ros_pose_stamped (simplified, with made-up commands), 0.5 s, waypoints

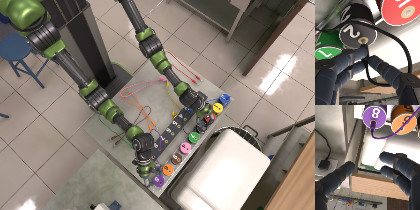R 837 -340 222, 53 -2 -85, -24 96 -17, 36, tips 0 -27 146, 12 26 147, -12 26 146. L 860 67 118, 48 -23 -85, 65 74 18, 2, tips 0 10 146, 12 -9 147, -12 -10 147. Base. Camera 855 -362 1369, -21 26 -94, 76 65 1
right_pose: {position: {x: 0.8371, y: -0.3400, z: 0.2220}, orientation: {x: -0.141, y: 0.950, z: -0.050, w: 0.273}}
right_gripper: {position: 0.0361}
right_thumb: {thumb_x: 0.0000, thumb_y: -0.0272, thumb_z: 0.1459}
right_index: {index_x: 0.0115, index_y: 0.0258, index_z: 0.1467}
right_middle: {middle_x: -0.0115, middle_y: 0.0264, middle_z: 0.1464}
left_pose: {position: {x: 0.8603, y: 0.0674, z: 0.1176}, orientation: {x: 0.361, y: 0.890, z: -0.014, w: 0.277}}
left_gripper: {position: 0.0022}
left_thumb: {thumb_x: 0.0000, thumb_y: 0.0096, thumb_z: 0.1458}
left_index: {index_x: 0.0115, index_y: -0.0091, index_z: 0.1471}
left_middle: {middle_x: -0.0115, middle_y: -0.0103, middle_z: 0.1469}
base: {forward: 0.0000, left: 0.0000, turn_left: 0.000}

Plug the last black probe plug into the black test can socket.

right_pose: {position: {x: 0.8371, y: -0.3401, z: 0.2219}, orientation: {x: -0.141, y: 0.950, z: -0.051, w: 0.272}}
right_thumb: {thumb_x: 0.0000, thumb_y: -0.0273, thumb_z: 0.1460}
right_index: {index_x: 0.0115, index_y: 0.0257, index_z: 0.1468}
right_middle: {middle_x: -0.0115, middle_y: 0.0262, middle_z: 0.1465}
left_pose: {position: {x: 0.8601, y: 0.0673, z: 0.1171}, orientation: {x: 0.361, y: 0.890, z: -0.014, w: 0.277}}
left_gripper: {position: 0.0000}
left_thumb: {thumb_x: 0.0000, thumb_y: 0.0026, thumb_z: 0.1428}
left_index: {index_x: 0.0115, index_y: -0.0041, index_z: 0.1451}
left_middle: {middle_x: -0.0115, middle_y: -0.0053, middle_z: 0.1449}
